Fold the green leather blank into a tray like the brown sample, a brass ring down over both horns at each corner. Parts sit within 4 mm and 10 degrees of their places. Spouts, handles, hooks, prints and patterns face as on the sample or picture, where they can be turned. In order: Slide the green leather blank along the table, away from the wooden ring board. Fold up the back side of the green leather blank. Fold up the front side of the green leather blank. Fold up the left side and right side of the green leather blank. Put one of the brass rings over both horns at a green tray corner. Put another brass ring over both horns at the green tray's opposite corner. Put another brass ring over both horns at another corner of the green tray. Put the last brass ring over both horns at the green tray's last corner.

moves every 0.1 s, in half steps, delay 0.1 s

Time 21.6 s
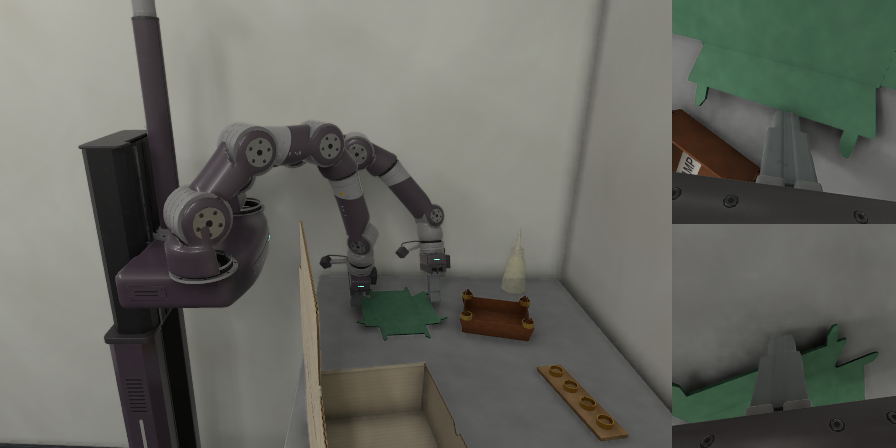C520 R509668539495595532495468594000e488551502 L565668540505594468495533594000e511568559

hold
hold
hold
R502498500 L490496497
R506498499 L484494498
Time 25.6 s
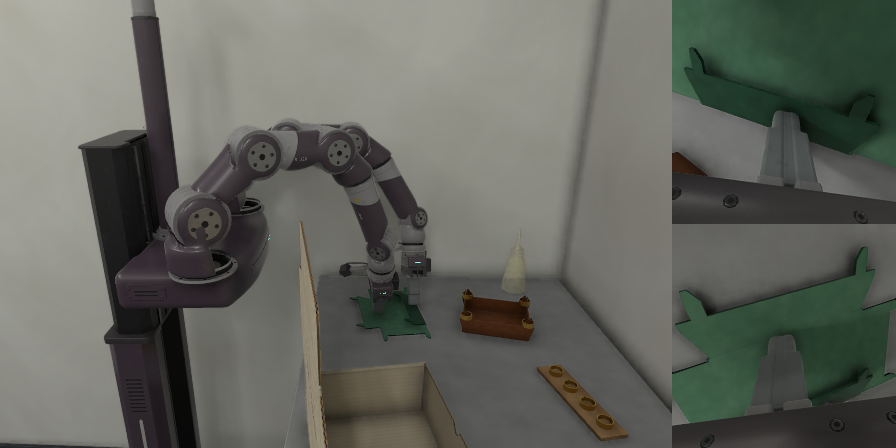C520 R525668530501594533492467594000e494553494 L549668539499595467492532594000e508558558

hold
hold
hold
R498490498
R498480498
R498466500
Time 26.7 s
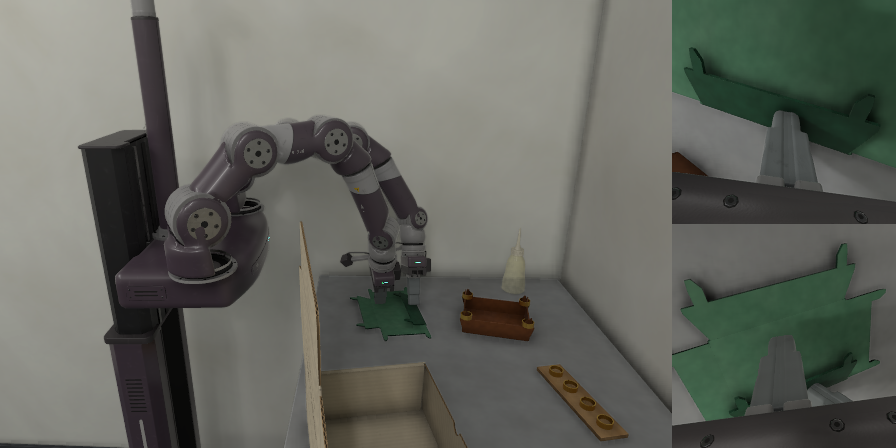C520 R525659530501594533492467594000e492545493 L549668539499595467492532594000e508558558

hold
L494504499
L494494499
L494482497
L494466497
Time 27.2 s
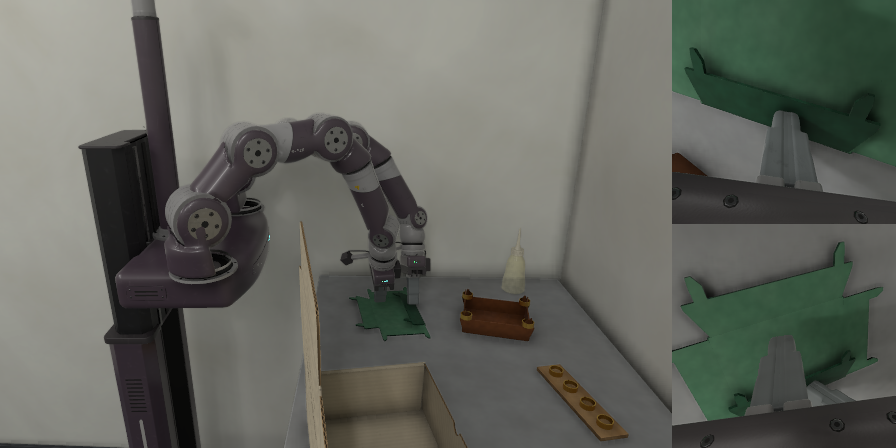C520 R525659530501594533492467594000e492545493 L549666539499595467492532594000e507556558

L490458497500498500500
L487460495
L489470495
L494484497
L496494498
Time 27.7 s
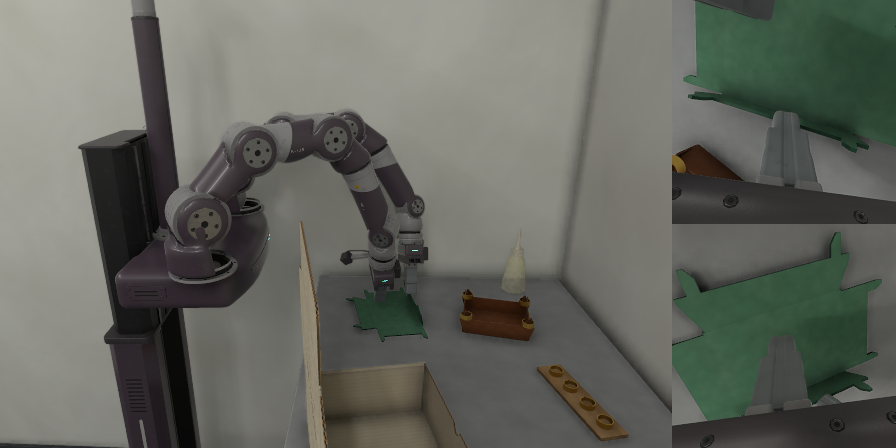C520 R525659530501594533492467594000e492545493 L547659538499595467492532594000e505549558

hold
hold
hold
hold
hold
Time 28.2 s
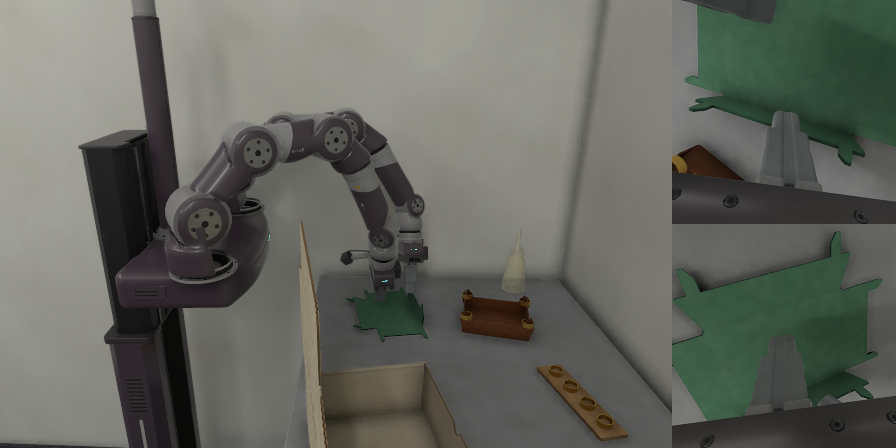C520 R525659530501594533492467594000e492545493 L547659538499595467491532594000e505549558

R486502504 L504498500
R473508509500500502500 L512498501500498500500
R455512513500498502500 L521498504
R444516517498496504500 L529498505
R438518520499496506500 L529500505500498500500
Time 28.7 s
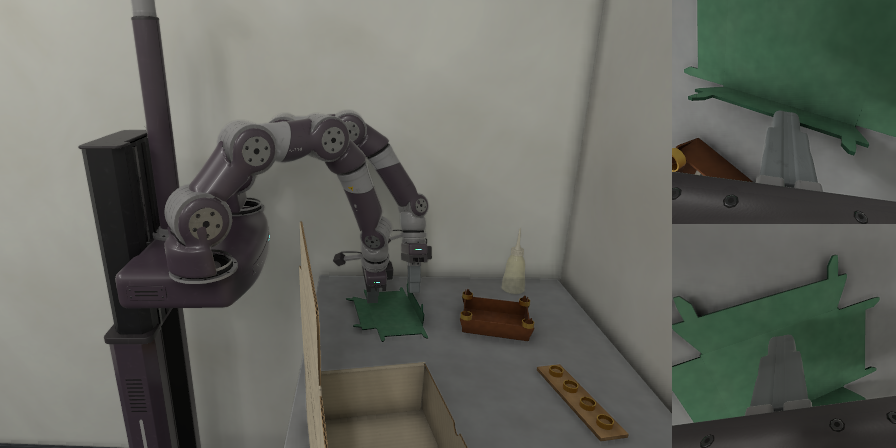C520 R517661533499595533492467594000e490545496 L551659539499594467491533594000e506551558

R438520520 L525504503
R444522517500498504500 L514510500500498498500
R453522514500498504500 L502514498
R473520509 L496514498
R490518503 L496510498
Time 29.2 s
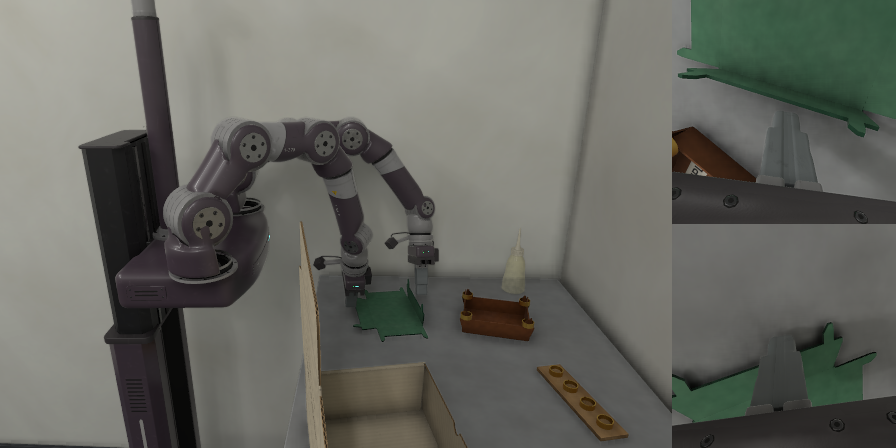C520 R505667537495595532491468594000e485549501 L554662540500594467490533594000e508556558

hold
R500502498
hold
hold
R504500498 L490500497
R510502497 L481502496
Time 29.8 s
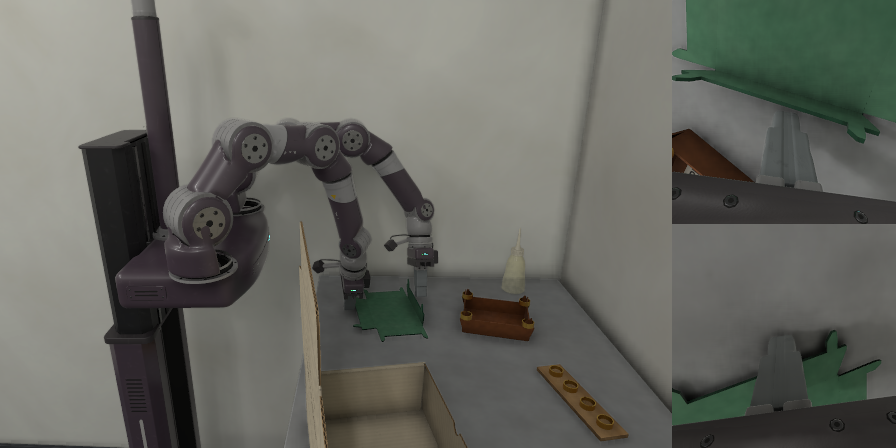C520 R505669537495595532491468594000e486550501 L554663540500594467490533594000e508556558

R508502497 L479504496
L483504496
R500498498 L485506496
L486508498
L484508498
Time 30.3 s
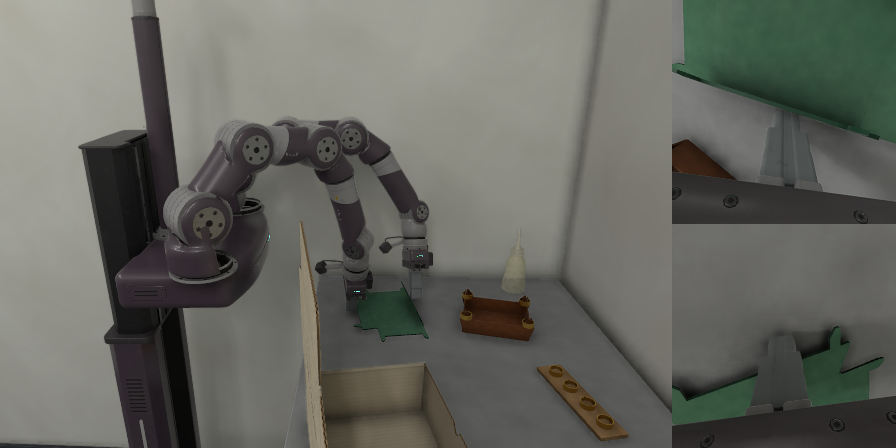C520 R507669537495595532491468594000e487551501 L550665539500594467490533594000e507555558

R498498496 L484510498
R496498486 L484510498
R495498472 L486510498
R497500456 L488512497
R502498449 L490514497
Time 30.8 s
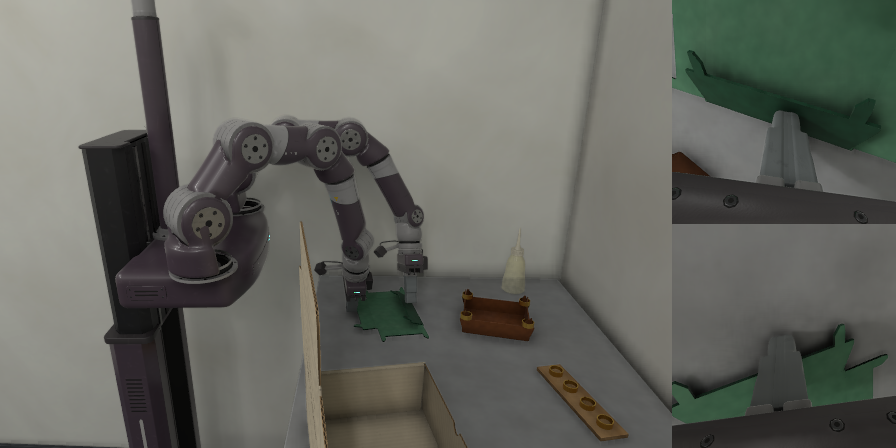C520 R506669532495595532491468594000e487550497 L547668539500594467490533594000e507556558

R506500463 L494510497
R508498485
R508492497
R510482501500500498500
R514476502502500496500
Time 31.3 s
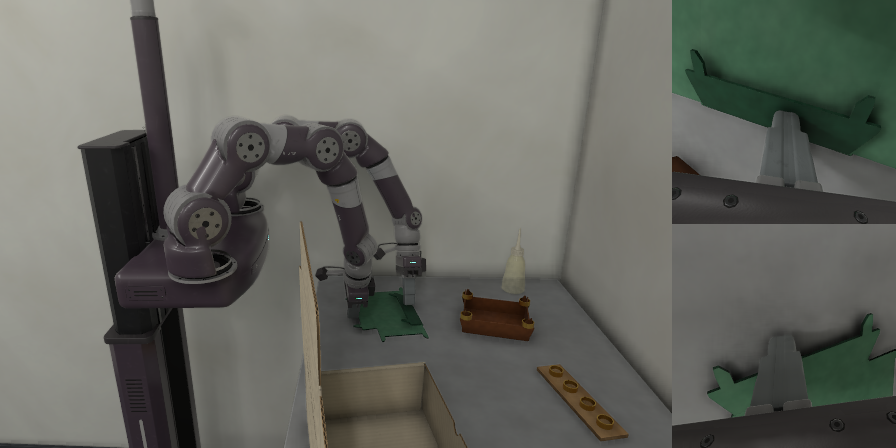C520 R508667527494595532491467594000e488549494 L546668539501594467490533594000e507556558

R516476502501500494500
R523478503501500492500
R531480502501500490500
R537488504
R537498504
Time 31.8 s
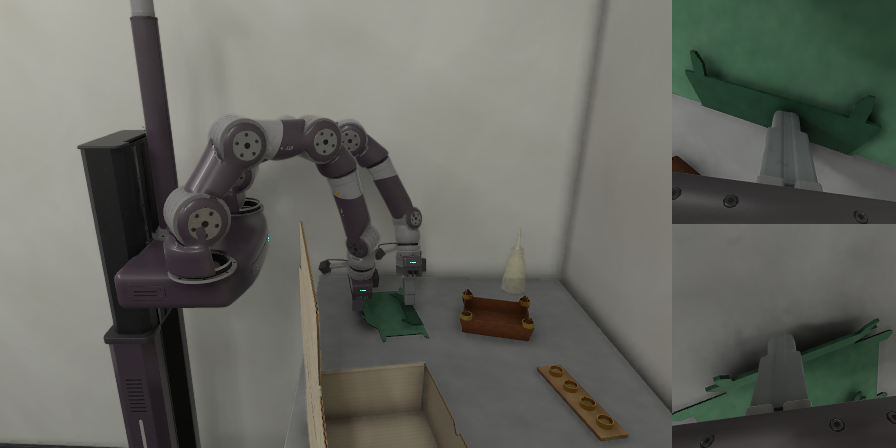C520 R512662528498594533489467594000e488545493 L546668539501594467490533594000e507556558

R535510504500502496500
R529520503
R518528500
R512532499e523526509 Le498506500
R506534499e521528508
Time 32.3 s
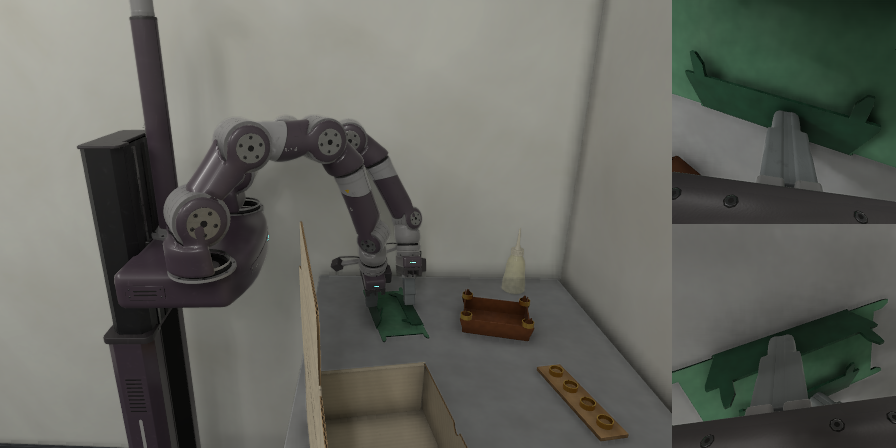C520 R522662529502594534489467594000e491547493 L546668539501594467490533594000e507556558

R498534498e517532506
R494532497e511530507
R504518502e513520505
R504510500
hold
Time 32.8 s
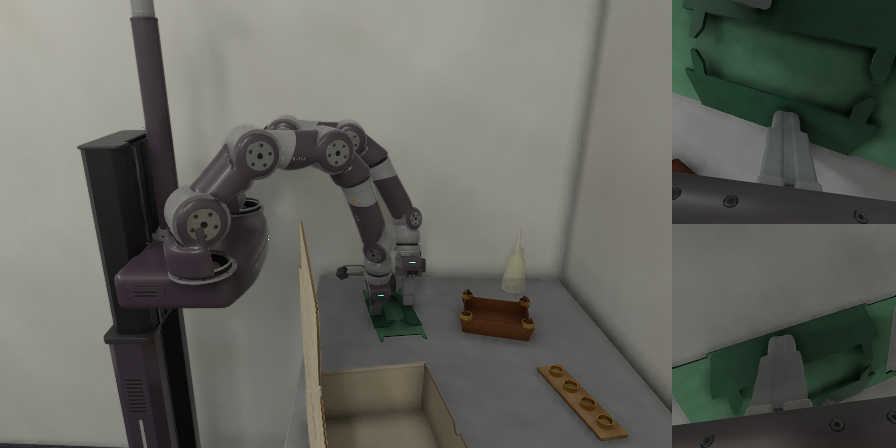C520 R522668529500594533489467594000e494552494 L546668539500594467490533594000e506557558

hold
L498496500
L496482498
L492468497
R500502500500500500500 L489458495
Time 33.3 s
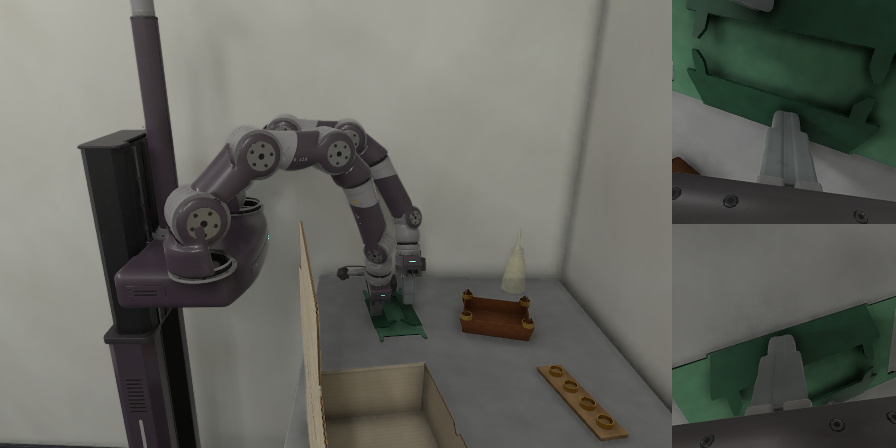C520 R523668529500594533489467594000e494552494 L545666538500594467490533594000e505553558

L487462495
L488470497
L492484497
L496494498
hold
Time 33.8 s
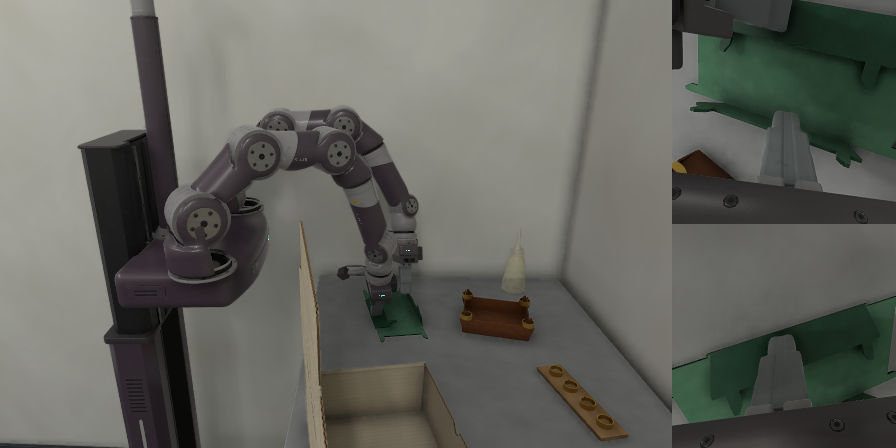C520 R523668529500594533489467594000e494552494 L543659538500594467490533594000e503547557

hold
hold
hold
L498498498
hold
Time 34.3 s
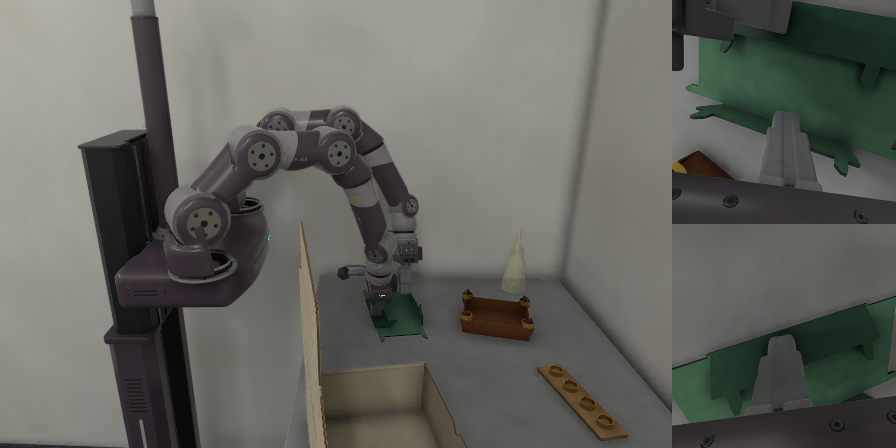C520 R523668529500594533489467594000e494552494 L543659538500594467490533594000e503547557

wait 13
R498502500
R498492500
R500480500
R502466500
R502460500
R502462500
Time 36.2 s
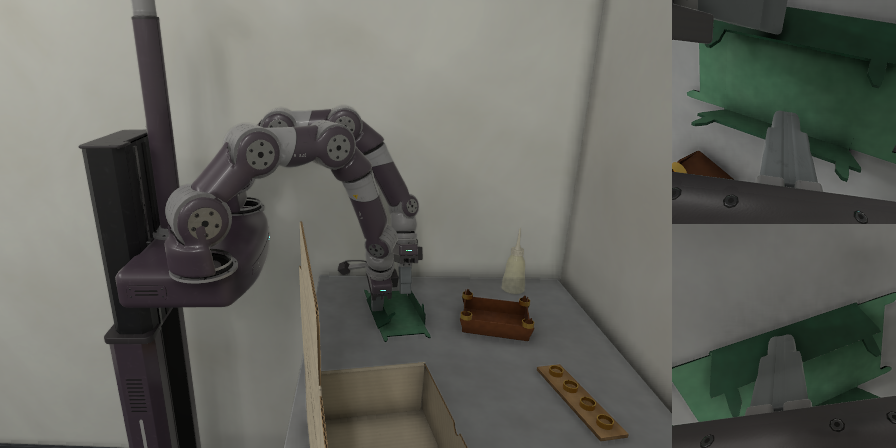C520 R523661529500594533489467594000e493547493 L543659538500594467490533594000e503547557

R502472500
R502484500
hold
hold
hold
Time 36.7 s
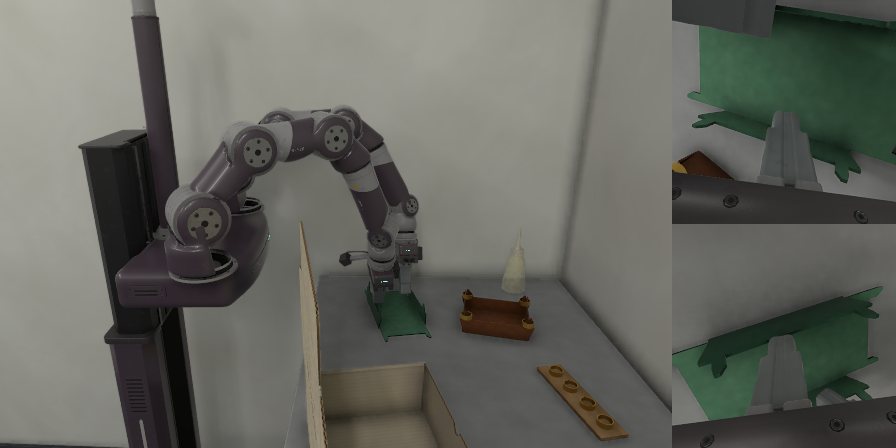C520 R524659529500594533489467594000e493544493 L543659538500594467490533594000e503547557

hold
hold
hold
hold
R506500501500496500500 L502500502500496500500
R514504502500494500500 L507502505500494500500
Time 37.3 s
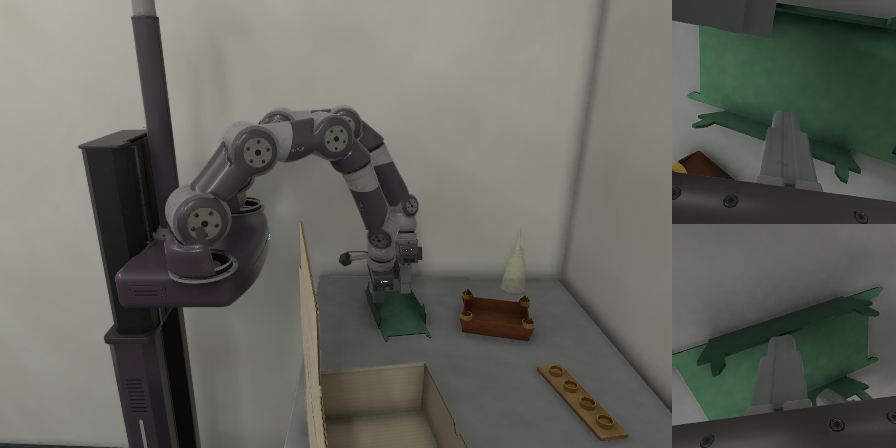C520 R524659529500594533489467594000e493544493 L543659538500594467489533594000e503547557

R512512501 L506512503
R504518500 L502518500
R494516499 L504516500
R488508497 L508506501
R488500497 L510500501
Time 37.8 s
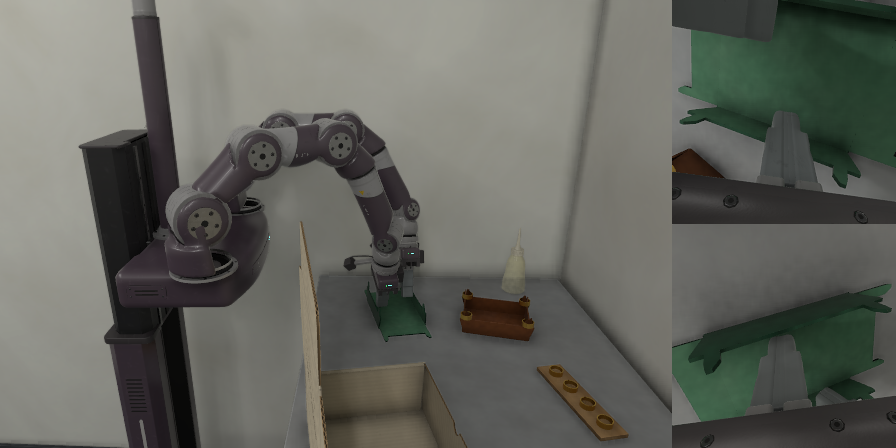C520 R526662530499594533487467594000e494548493 L545662539501594467487533594000e504551558

R490498499 L508498501
hold
hold
L500498498
hold
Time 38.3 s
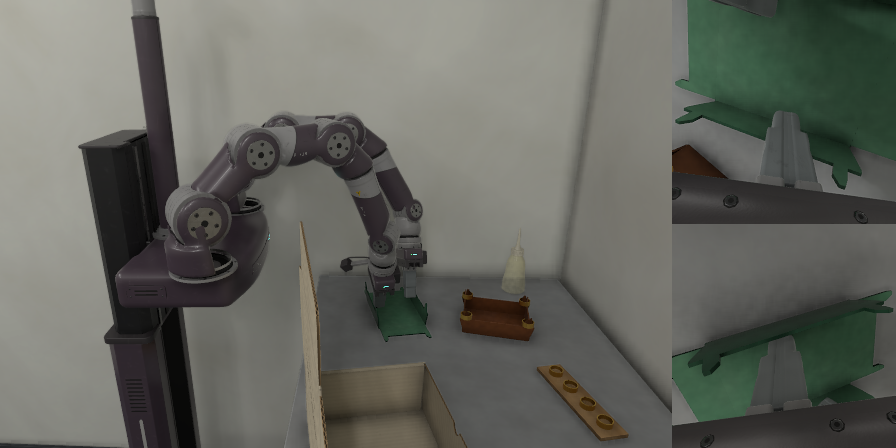C520 R524662530499594533487467594000e494547493 L547663539501594467487533594000e505552558

hold
R496480498 L498480498
R498464496 L498464500
R499468494496500498500 L496468502504500500500
R503486488492500499500 L493484509508500501500
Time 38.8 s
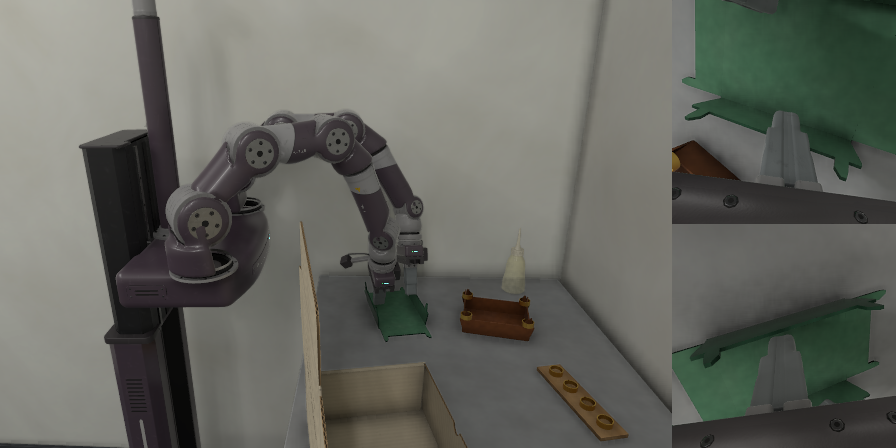C520 R524658529499595532487468594000e493543493 L547658539501595468487532594000e503548558

R511490475486500500500 L485488522514500500500
R521486457482500500500 L476486539518500500500
R531488442480500500500 L466490554520500502500
R538494433478500501500 L459496565520500502500
R540500427478500499500 L456498570522500501500
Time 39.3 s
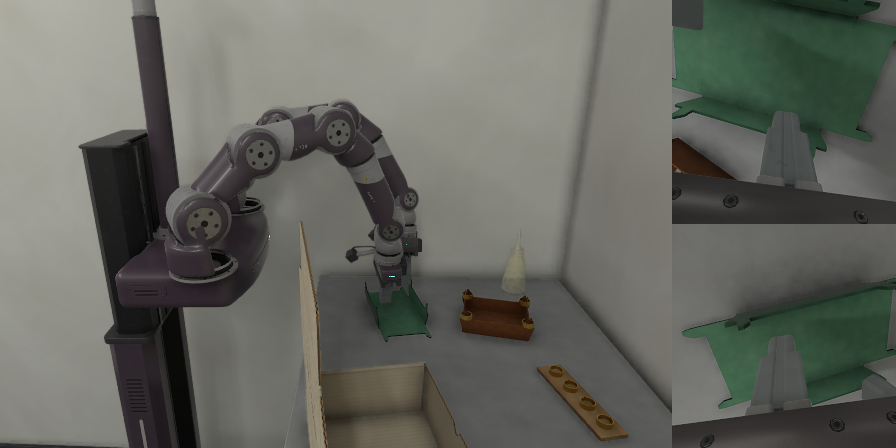C520 R531655518499598518487482598000e495541490 L541656550501598482487518598000e500541560

R540500429478500499500e509506489 L458500570522500501500e494478517
R535500435480502498500 L461500561520500502500
R530500446480502498500 L470500550520500502500
R518500464482500498500 L480498533518500502500
R508498481488500499500 L490498515514500500500
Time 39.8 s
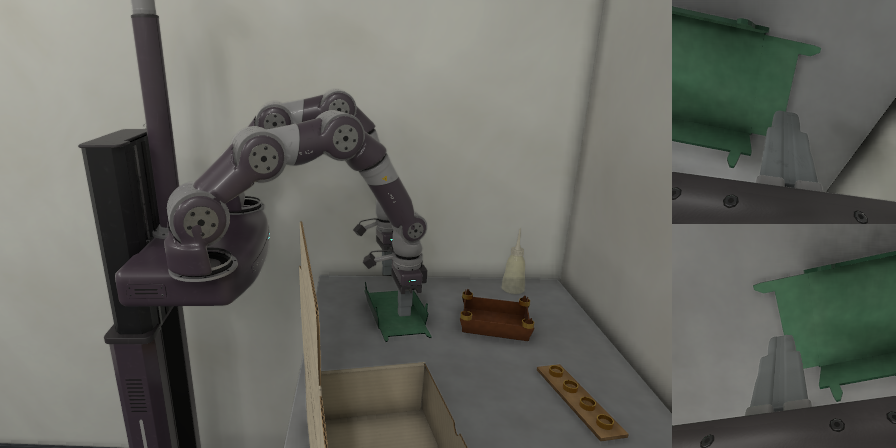C520 R539656505500600502488498599000e498544487 L533656564500600498487502599000e498537562

R501498492494500499500 L495498505
hold
hold
hold
R500514500 L496514500
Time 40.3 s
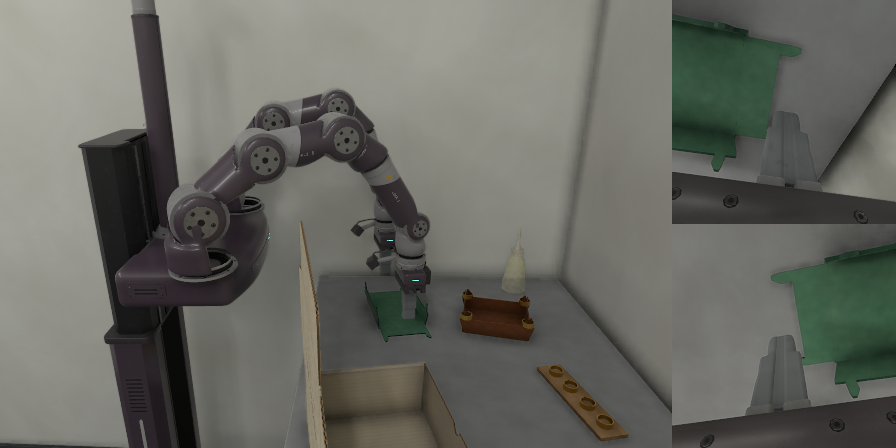C520 R540656503501600498488502599000e498544487 L532656565500600502487498599000e498537562

R500530502 L496532502
R500550502 L496550502
R502556502 L500556502
R500552500 L500550500
R500540500 L498538498
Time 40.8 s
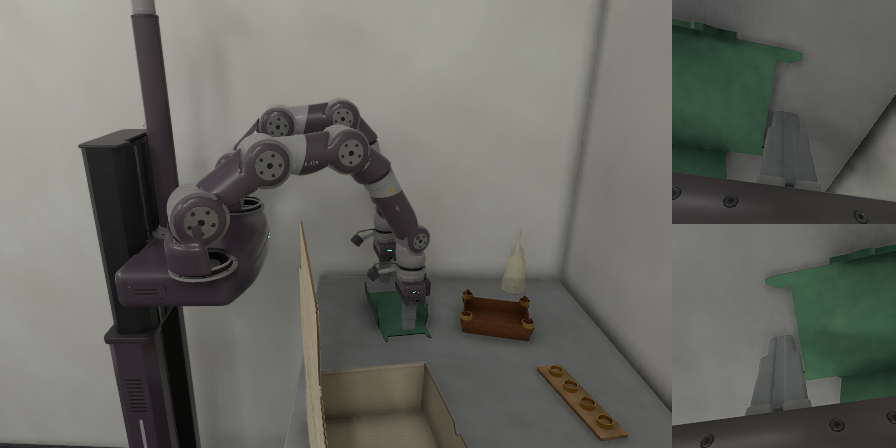C520 R541668504500600498488502599000e502554489 L532668566500600502487498599000e503547563

R498524500 L496522497
R496512498 L498512498
R498504498
hold
hold
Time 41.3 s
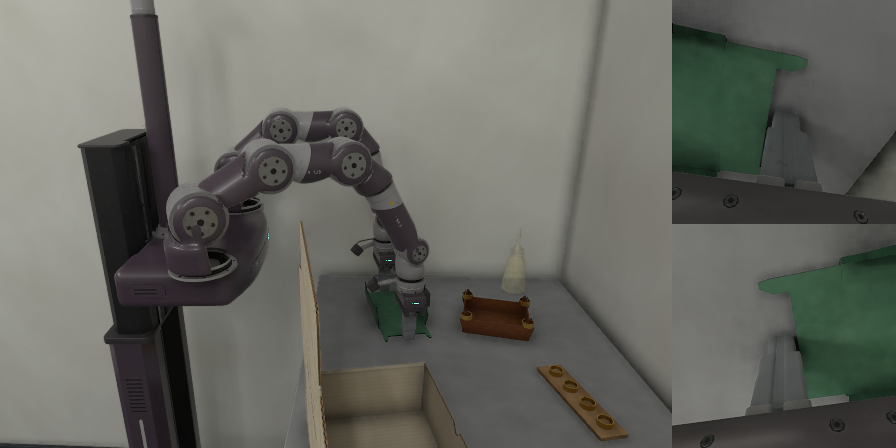C520 R541671504501600498488502599000e502557489 L532671566500600502487498599000e504549563

R497502504 L499502492
R495500509 L501500488
R493500513 L500500484
R495500513 L500500484500500500500
R495494511 L498496486
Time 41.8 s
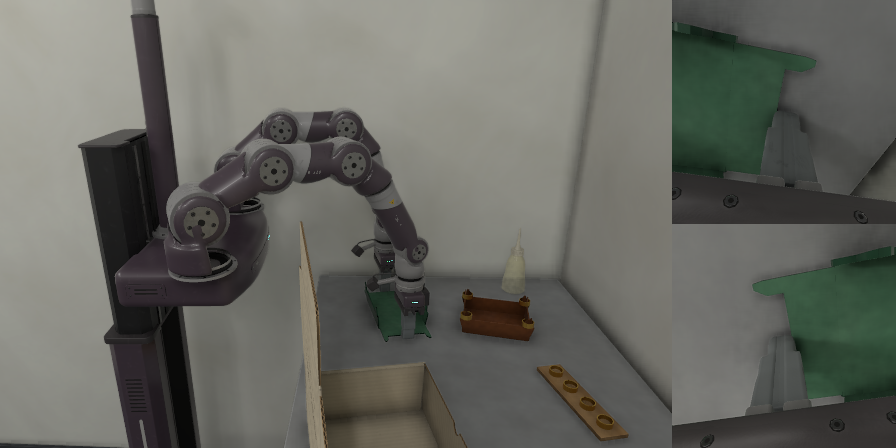C520 R540671505501600497488503599000e502557490 L532671564500600503487497599000e504549561

R495490511 L498490486
R497482512 L498482486
R498478514 L500478484
R498476518 L500478482
R498480516 L500482484
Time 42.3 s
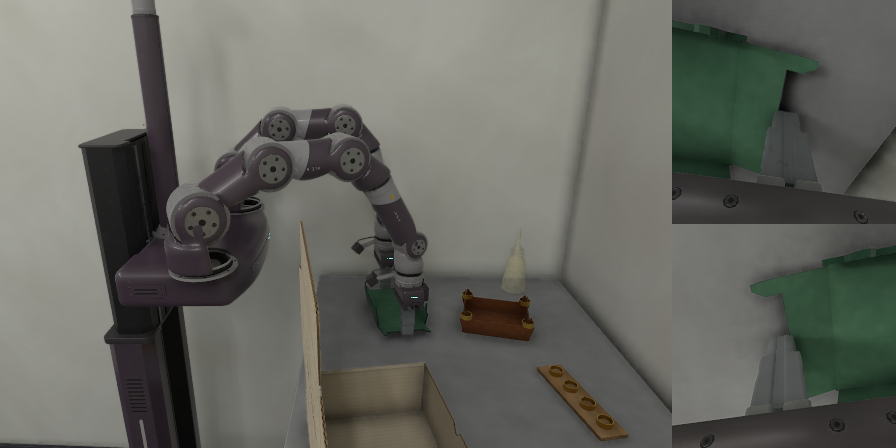C520 R540667506501600496487504599000e501554491 L532667563500600504487496599000e503546560

R499494506 L499494492
R499508494 L497508504
R501522488 L495522513
R501526488 L495528513
R499518490 L497518506
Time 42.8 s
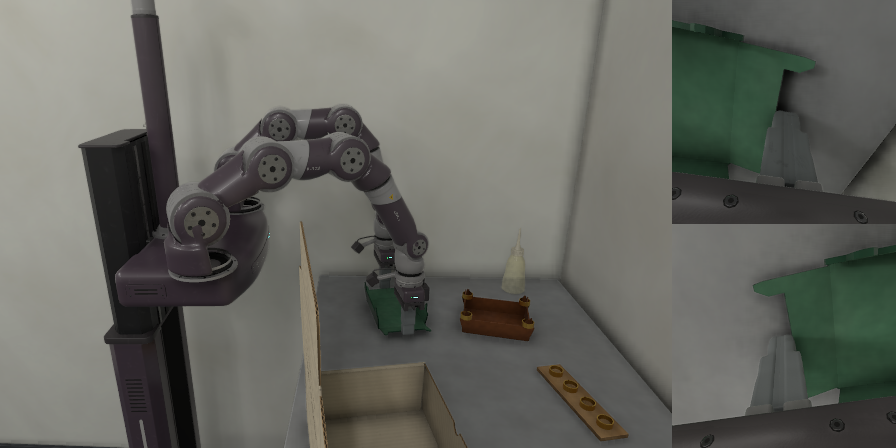C520 R540670505500600497487503599000e502555490 L532670565499600503487497599000e503548562

L496504502
R498498498500500500500
hold
hold
R497498508 L499494492
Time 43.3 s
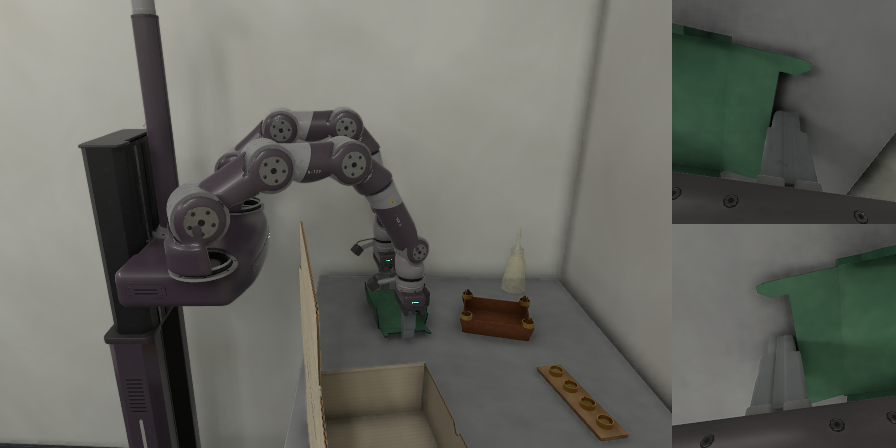C520 R540670504500600497487503599000e502556489 L532670565500600502487498599000e503549562

R496496515500498500500 L499490488
R497488512502498500500 L497490490
R497482510504500500500
R495478513508500501500
R496476517514500502500
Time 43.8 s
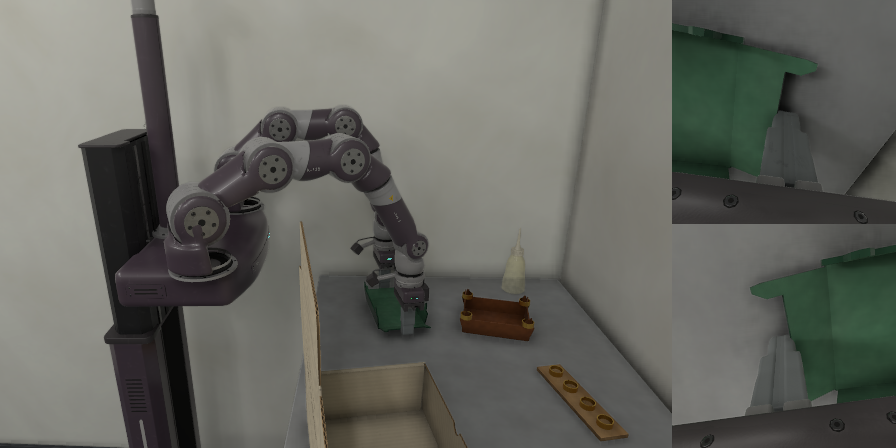C520 R540667507500600499487501599000e501554490 L532669564500600503487497599000e503547561

R495478523516500502500
R495484527516500502500
R494490531514500500500
R496494531510500501500
R495502527
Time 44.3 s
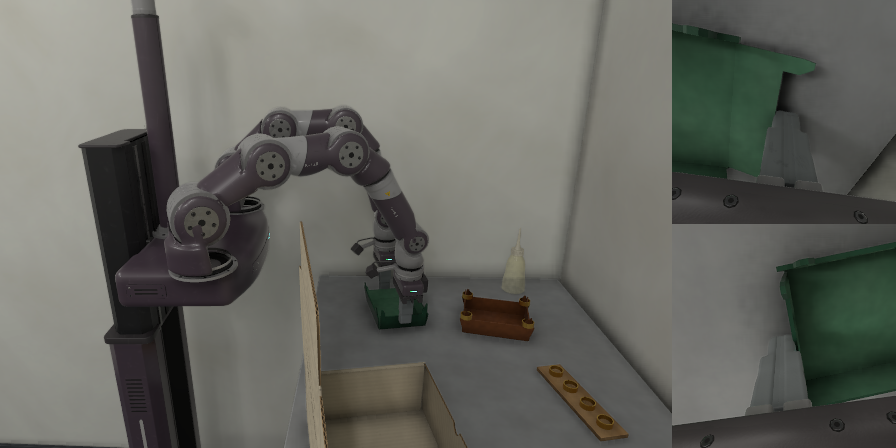C520 R539664514499599511487489598000e500551490 L532669564500600503487497599000e503548561

R495508523
R494510521502500500500
R496512519
R498512516 L498498496
R495512513 L499498494
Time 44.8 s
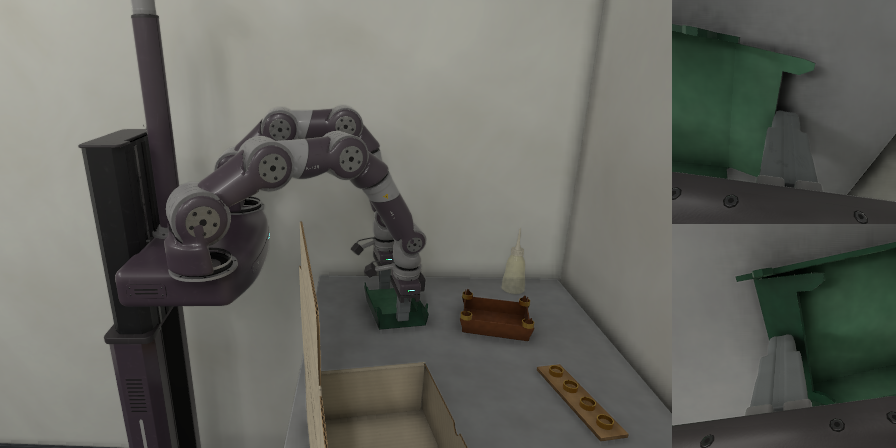C520 R538667520498599512487488598000e500555493 L532669564500600502487498599000e503548561

R495514511 L499492494498500498500
R497516508 L499484492494500499500
R497512504 L499478488490500499500
L500478482488500499500
L501482478486500498500
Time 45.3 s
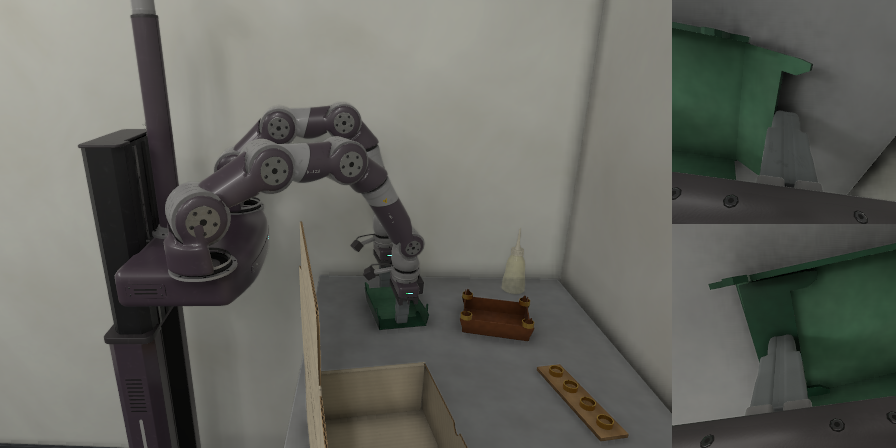C520 R538669521499599512487488598000e500557494 L532665561501600495487505599000e502545562

L503486471484500498500
L502492469488500497500
L504498469494500499500
L503506473
L501510476498500500500
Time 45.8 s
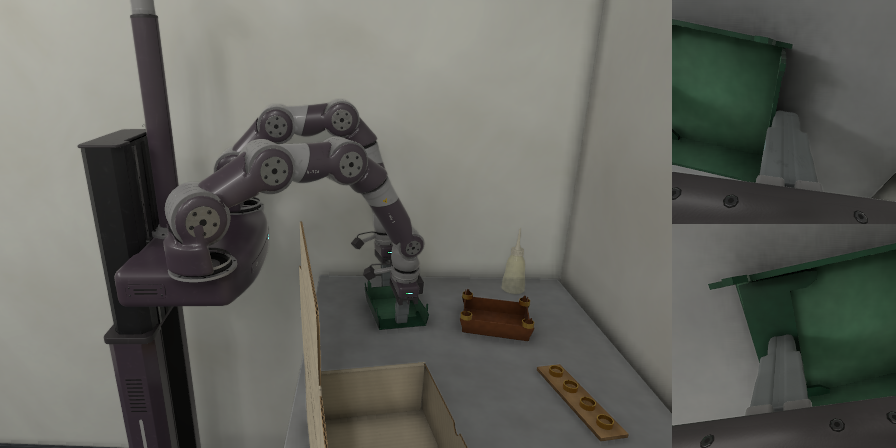C520 R538669521499599512487488598000e500557494 L533665554502599488487512598000e501544560

L502510480
L502510482
L502510484
L500512486
L501514488
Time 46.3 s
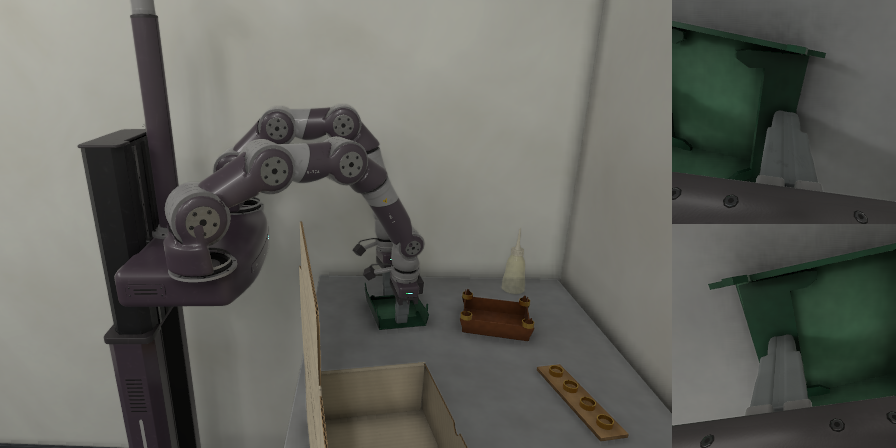C520 R538669521499599512487488598000e500557494 L534667550502599488487512598000e503547557

L501514490
hold
hold
hold
L498500498
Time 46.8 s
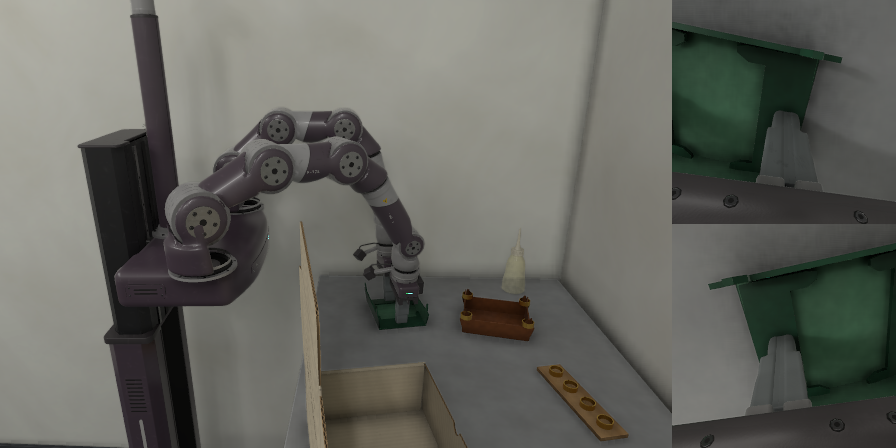C520 R538669521499599512487488598000e500557494 L534669549502599488487512598000e503549556

hold
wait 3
R498502498
R498492498
R498480498
R498464498
